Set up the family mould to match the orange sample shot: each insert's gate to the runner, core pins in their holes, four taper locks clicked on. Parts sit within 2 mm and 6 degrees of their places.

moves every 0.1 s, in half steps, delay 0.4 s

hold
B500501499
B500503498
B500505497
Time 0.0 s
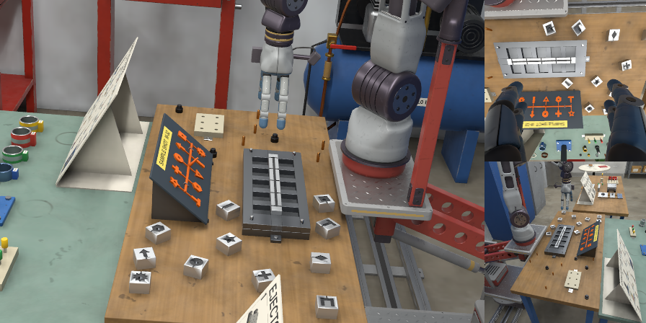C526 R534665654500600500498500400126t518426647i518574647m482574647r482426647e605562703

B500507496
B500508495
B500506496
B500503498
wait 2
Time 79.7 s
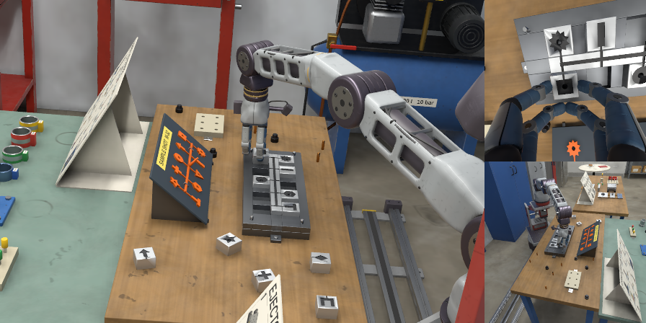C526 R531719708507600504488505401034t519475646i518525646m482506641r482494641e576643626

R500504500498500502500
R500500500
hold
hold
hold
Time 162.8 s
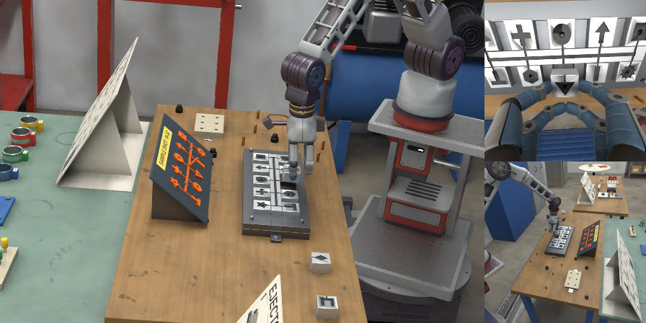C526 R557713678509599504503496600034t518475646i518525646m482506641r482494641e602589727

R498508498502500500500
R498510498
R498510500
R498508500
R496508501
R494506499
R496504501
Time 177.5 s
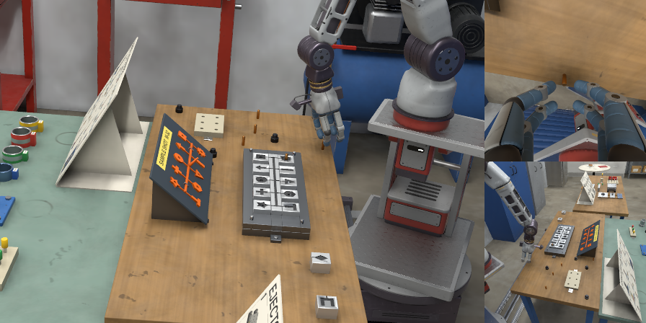C526 R585723748529596507476500597026t518479646i518521646m482519647r482480646e603576758

Rt500504500i500496500m500495500r500504500
Rt500504501i500496501m500495500r500504501
Rt500504501i500496501m500495500r500504501
Rt500505500i500495500m500495500r500505500
Rt500506500i500494500m500495500r500506500
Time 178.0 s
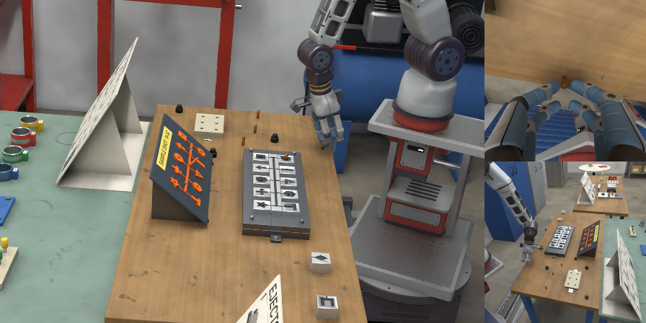C526 R584724748528596507476500597013t518486646i518516646m482512647r482485646e601577757

Rt500501500i500499500r500506500
Rt500504498i500494497m500496498r500505498
Rt500505497i500491496m500493496r500506496
R499494494
R493482485t500507498i500491497m500492497r500507497
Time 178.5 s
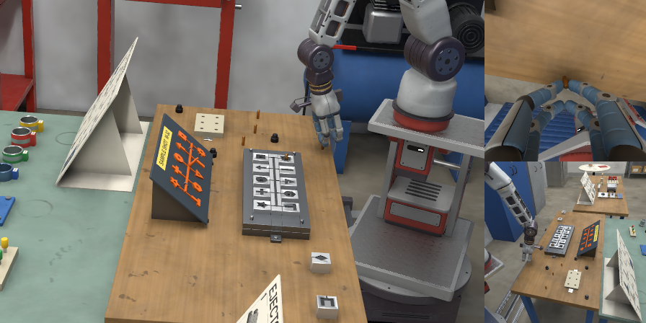C526 R585724748528596507476500597004t518491648i518512648m482506647r482492647e601577757

R484462464
R473444440
R464434411
R454434390
R449452381502500500500
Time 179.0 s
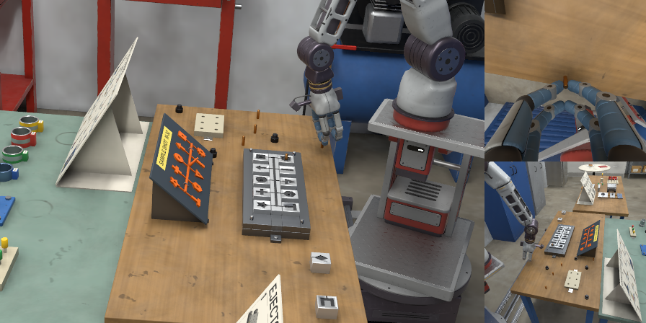C526 R584722746528596507476500597003t518492647i518511647m482504646r482492646e603576757

R448472377504498499500
R448490375504498499500
R448500377504500501500
R448510379504500501500
R451516385504498501500
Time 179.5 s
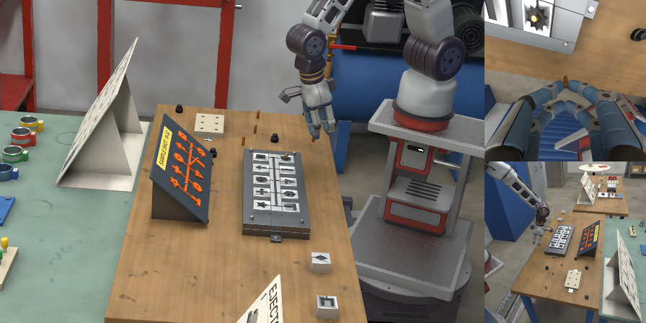C526 R572707719528596509476498597003t518492647i518511647m482504647r482492647e608575750

R458524402504498501500
R469528424505498503500
R480522453
R490512477
R497504492
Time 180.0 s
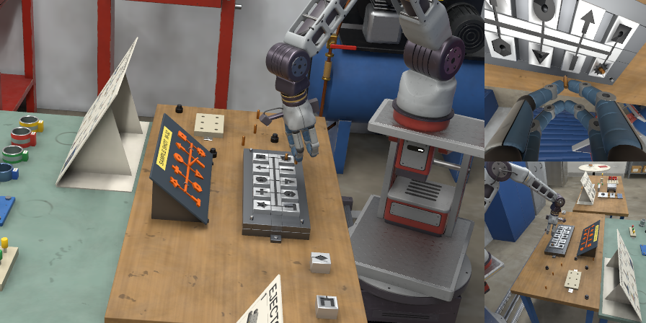C526 R559708688527595515474493596003t518492647i518511647m482504647r482492647e599589730

hold
R500500500
hold
hold
hold
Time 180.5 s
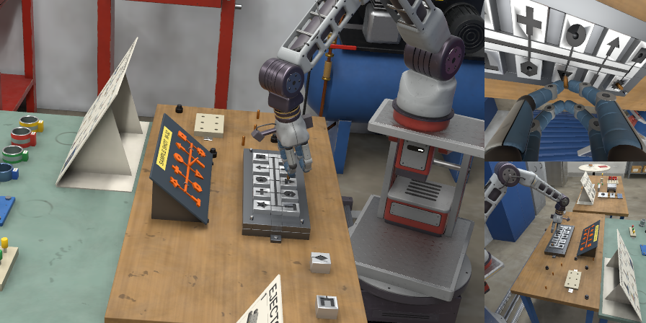C526 R555712679526595516473491596003t518492647i518511647m482504647r482492647e595598722

R498498502494502499500
R498498502486504498500
R498502502
R498506500496502499500
R500506498
R500504500
R502504500
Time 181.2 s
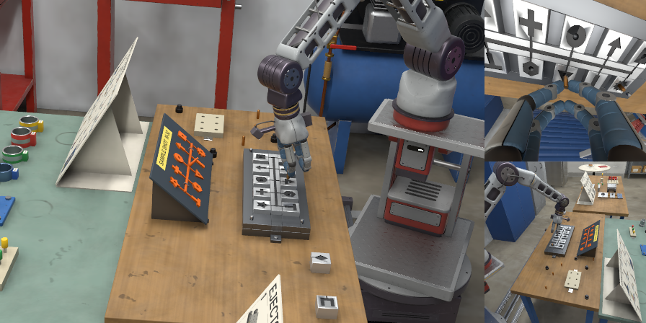C526 R555712679527596510475497597003t518492647i518511647m482504647r482492647e595596724

hold
R502502502
hold
R500504500
R500504500
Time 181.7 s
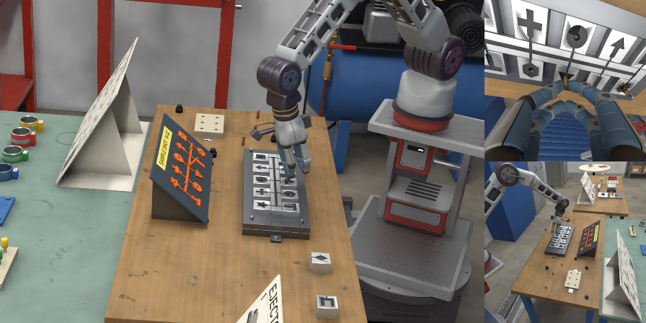C526 R555713679527596509476498597003t518492647i518511647m482504647r482492647e594597724

R500506500
R500508500
R500510500
R500508500
R500508500
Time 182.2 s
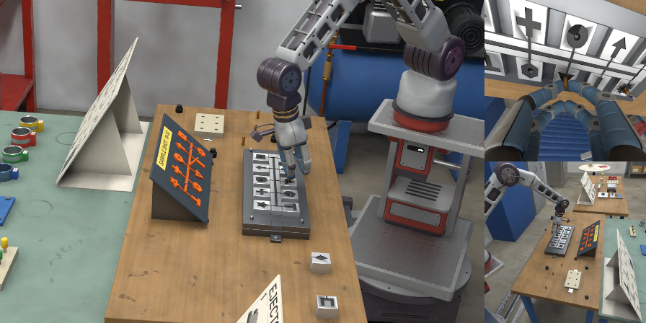C526 R555714679527596509476498597003t518492647i518511647m482504647r482492647e594597724

R498508500
hold
R500500500
hold
hold
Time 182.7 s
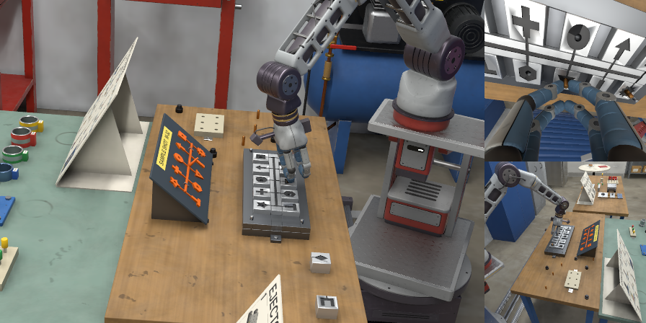C526 R555716679527596509476498597003t518492647i518511647m482504647r482492647e593598723

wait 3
Rt500506497i500492497
Rt500503499i500496499m500497499r500504499
R500498498t500499500i500499500m500501500r500499500
Ri500501500
Rt500499500
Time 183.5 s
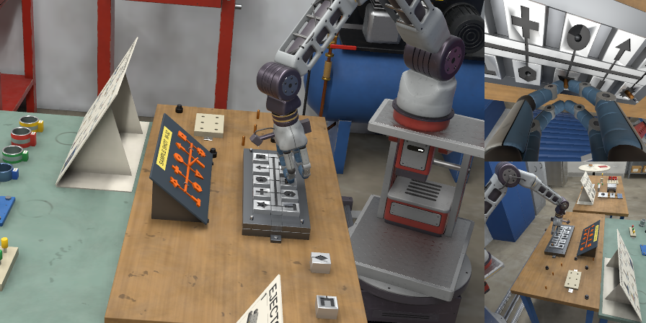C526 R555717679527596509476498597003t518492647i518511647m482504647r482492647e593598723

Ri500501500m500501500r500499500
Rt500499500i500502500m500502500r500498500
R500496502t500495500i500505500m500506500r500495500
R500492502t500492499i500507499m500510500r500492500
R499482506500498500500t500491499i500509499m500512500r500490500
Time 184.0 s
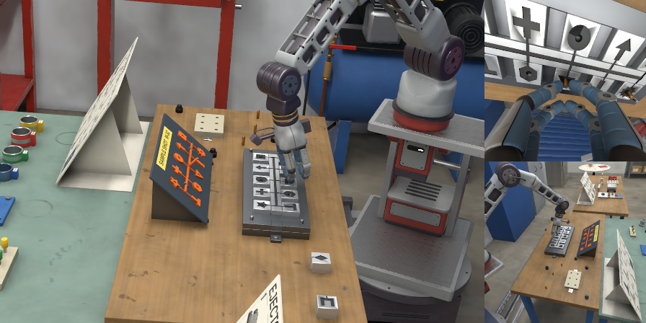C526 R555716679527596509476498597006t518490648i518513648m482506647r482491647e593598723

R496476515500496500500t500490499i500510499m500513500r500489500
R491480540500490500500t500492500i500508500m500510500r500491500
R487490567500484500500i500504500r500495500
R480494597500476500500i500501500
R476498618500470500500i500499500
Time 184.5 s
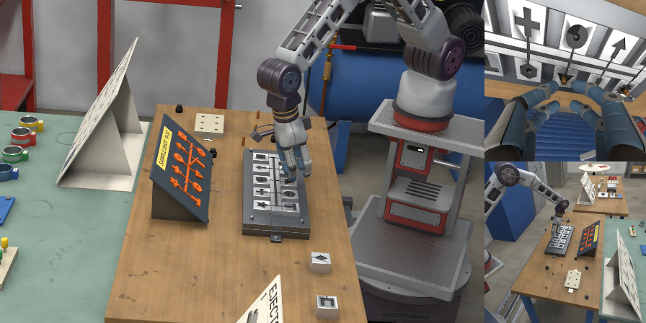C526 R555714679527596509475498597023t518481647i518521647m482517647r482482647e594597724

R474500630500468500500
R474500632502466500500
R473500635502466500500
R473502635500466500500
R473508635500466500500
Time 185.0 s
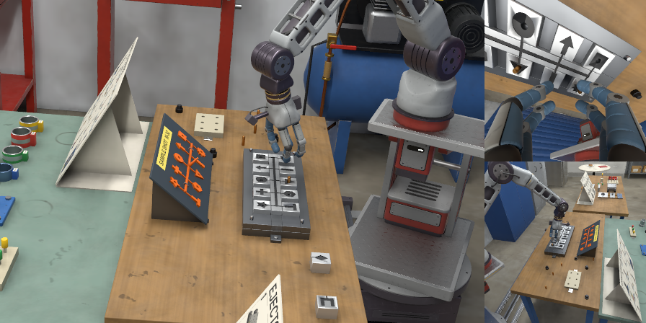C526 R550711703525596514456499590035t518475647i518526647m482525647r482475647e594590734

R472512633502466500500
R472516631502466500500
R473516624502468500500
R476516606502474500500
R482514582502480500500
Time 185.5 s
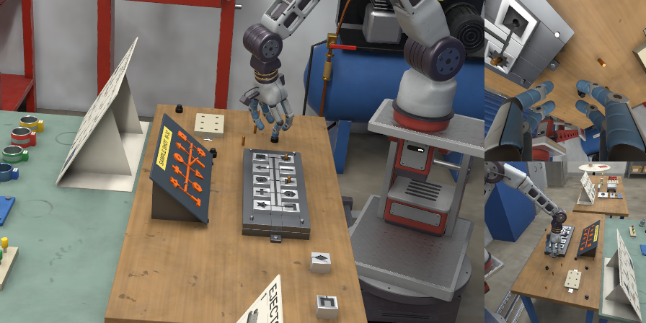C526 R543712739520596520430499572034t518475647i518525647m482525647r482475647e592585750

R489510551500486500500
R494506523
R497502509
hold
hold
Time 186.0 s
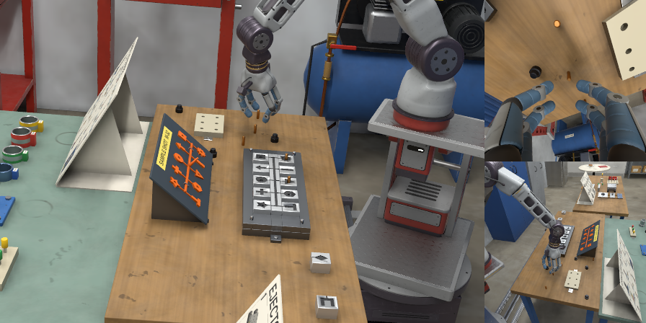C526 R537716767516596525415500553034t518475647i518525647m482525647r482475647e588585763

hold
hold
R500512500t500504500i500496500m500496500r500504500
R502524500502498500500t500506500i500495500m500494500r500506500
R502530500t500506500i500495500r500506500
R500528500t500506500i500495500m500494500r500506500
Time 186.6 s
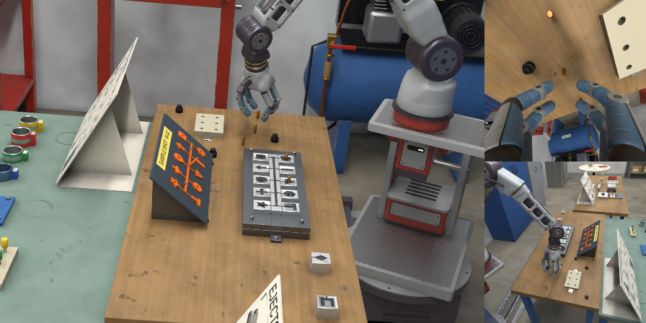C526 R536717769515596525415500552034t518475647i518525647m482525647r482475647e587585765

R500522500t500506500i500495500m500494500r500506500
R500514500t500506500i500495500m500494500r500506500
R500506500t500506500i500495500m500494500r500506500
Rt500506500i500495500m500494500r500506500
Rt500506500i500495500m500494500r500506500
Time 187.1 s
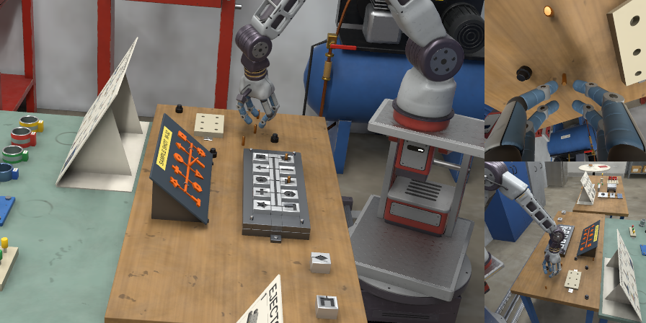C526 R536723769515595526414500551020t518483647i518519647m482518647r482482647e584588764

Rt500506500i500495500m500494500r500506500
Rt500502499i500498499m500498499r500502499
Rt500504497i500493497m500495497r500506497
Rt500505497i500491496m500494497
Rr500506497
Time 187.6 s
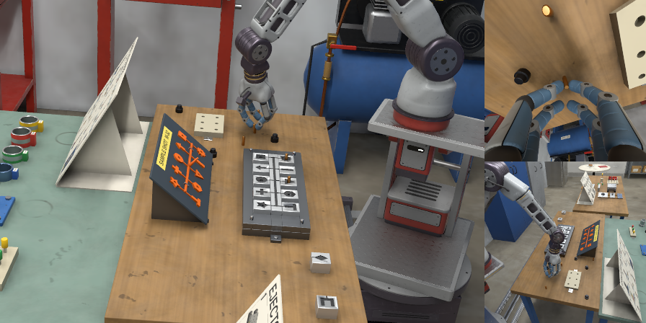C526 R536724769515595526414500551005t518492647i518513647m482509647r482491647e583589764

Rt500506498
hold
hold
R501494494
R501482482
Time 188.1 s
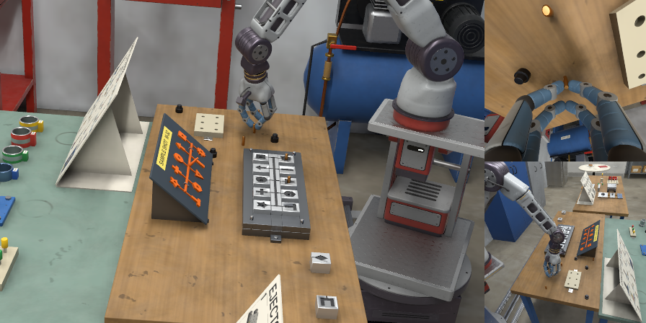C526 R536724769515595526414500551003t518492647i518512646m482506646r482494646e583589764

R500462453
R501446425500500502500
R503442390
R505448365500500502500
R507468353503500504500
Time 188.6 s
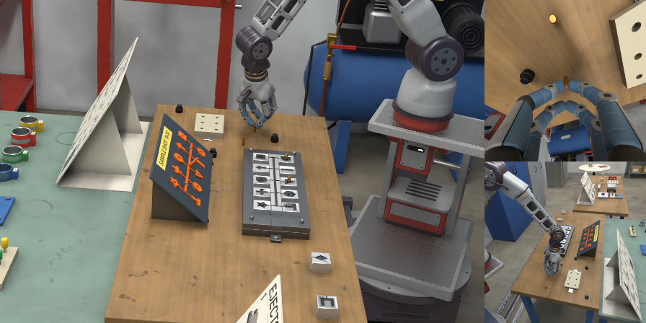C526 R536722766515595526414500551003t518492647i518512646m482506646r482494646e584588763

R505486353503498506500
R505500367503498508500
R505506389503498508500
R503510424
R501516457500500502500
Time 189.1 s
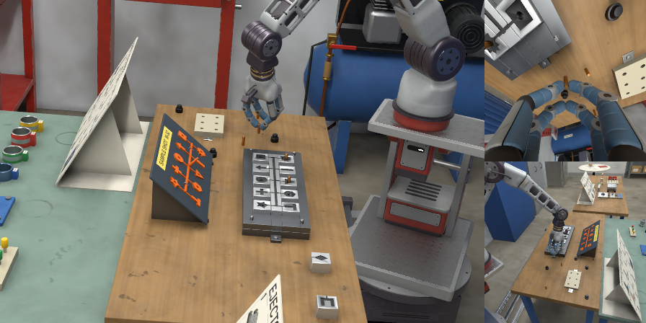C526 R537709733512595528414496551003t518492647i518512646m482506646r482494646e592585749

R499512484
R499508494
hold
hold
hold
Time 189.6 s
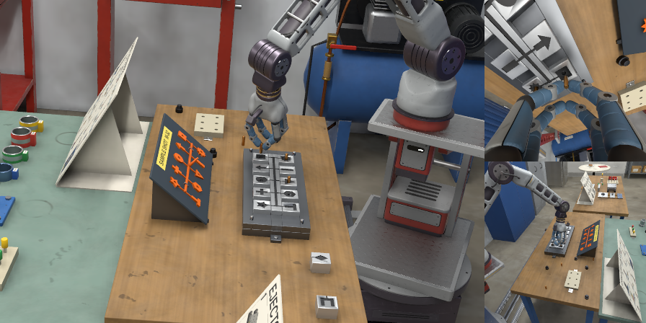C526 R538712712507595530414491550003t518492647i518512646m482506646r482494646e593591735

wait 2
R500502500498500498500
R498504500495502495500
R498504502495502493500
R500504502
hold
R502504502
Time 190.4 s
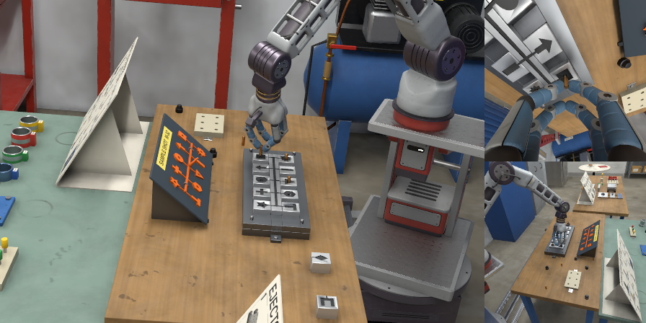C526 R538713711508595529414492550003t518492647i518512646m482506646r482494646e592591735

hold
R500502502
R500502500
R500504500
R500506500
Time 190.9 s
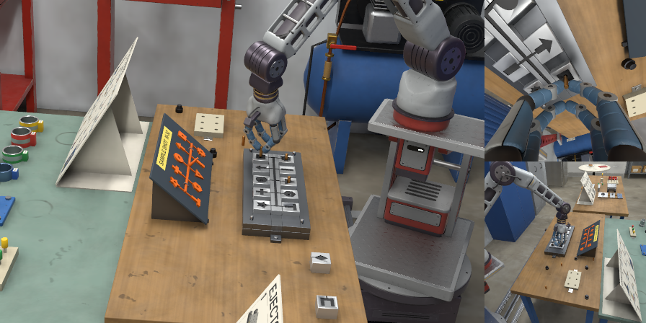C526 R538713712511596527414495551003t518492647i518512646m482506646r482494646e591592735

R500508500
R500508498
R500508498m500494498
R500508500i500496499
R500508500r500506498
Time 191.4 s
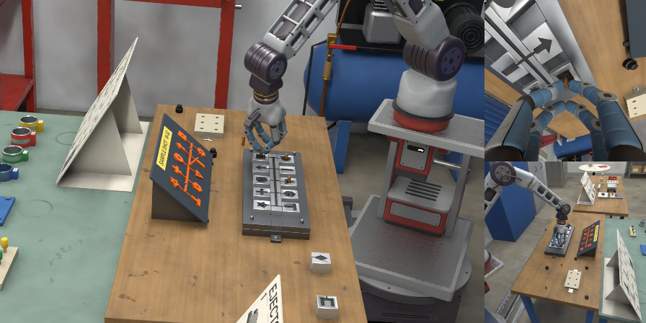C526 R538714712511596527414495551003t518492647i518512646m482506646r482494646e591592735

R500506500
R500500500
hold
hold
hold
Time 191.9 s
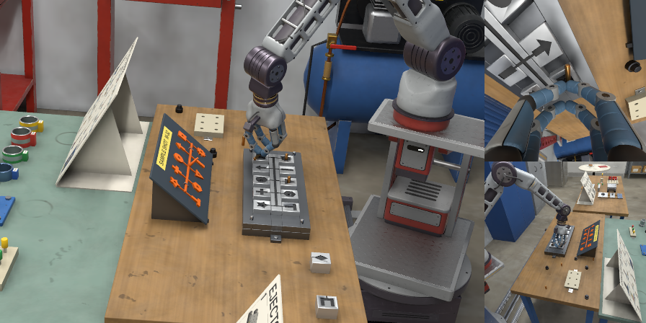C526 R538717712511596527414495551000t518495646i518508645m482506646r482494646e590593735

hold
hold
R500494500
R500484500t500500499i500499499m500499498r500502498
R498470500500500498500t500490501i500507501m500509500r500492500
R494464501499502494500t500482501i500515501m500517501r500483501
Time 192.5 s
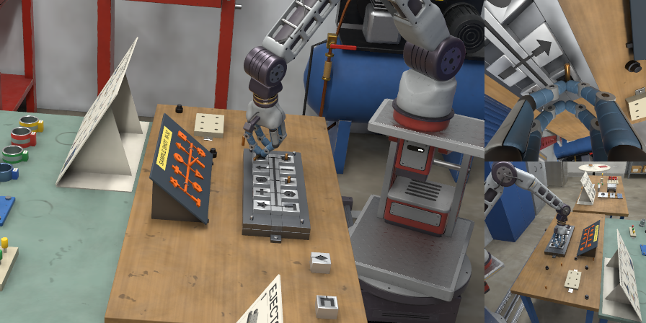C526 R538717712511596527414495551000t518495646i518508646m482506646r482494646e590593735

R494472501499502494500t500482501i500516501m500518501r500482501
R496486501497502494500
hold
R498498500500500498500m500501500r500498500
hold
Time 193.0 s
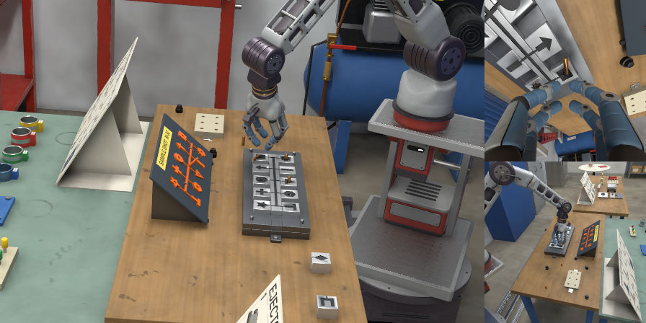C526 R537710712513596526414498551019t518482647i518517646m482517647r482483647e591591736

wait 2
Rt500498501i500502501m500503501r500498501
Rt500486503i500514503m500514503r500486503
Rt500469504i500531504m500532504r500469504
Rt500463500i500541500m500540500r500460500
Rt500470497i500535496m500535496r500465496
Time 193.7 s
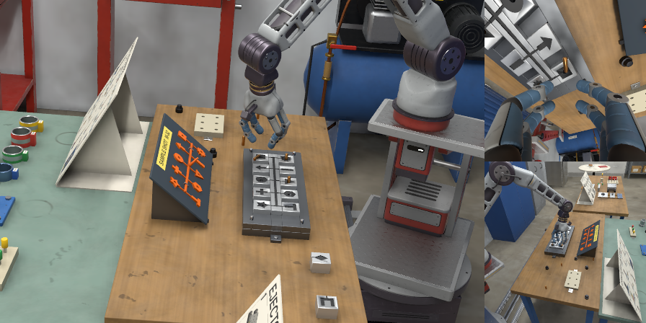C526 R537709712516595525414500552034t518475647i518525647m482525647r482475647e591591737

Rt500482497
Rt500489497
hold
Ri500501500
R500502500498500500500t500509500i500496500m500496500r500504500
